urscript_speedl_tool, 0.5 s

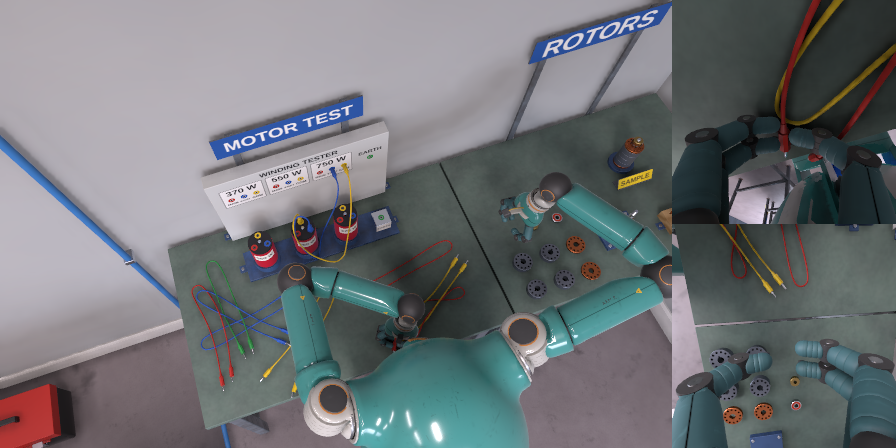R 409 1355 623, -22 98 3, -30 -10 95, 22, tips 0 -20 129, 12 19 130, -12 19 131. L 88 1547 344, -14 98 -17, 96 8 -28, 8, tips 0 14 130, 12 -12 130, -12 -11 131. Base. Camera 1548, -5 90 43, 100 5 0

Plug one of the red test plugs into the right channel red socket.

speedl(in_tool([0.000, 0.000, 0.000, 0.00, 0.00, 0.00]), a=5) # right
rq_move(210) # right
set_thumb([0.000, 0.000, 0.000]) # right
set_index([0.000, 0.000, 0.000]) # right
set_middle([0.000, 0.000, 0.000]) # right
speedl(in_tool([0.001, 0.001, -0.001, 0.00, 0.00, 0.00]), a=5) # left
rq_move(255) # left
set_thumb([0.000, -0.011, -0.010]) # left
set_index([0.000, 0.007, -0.007]) # left
set_middle([0.000, 0.008, -0.006]) # left
set_base([0.000, 0.000, 0.000])
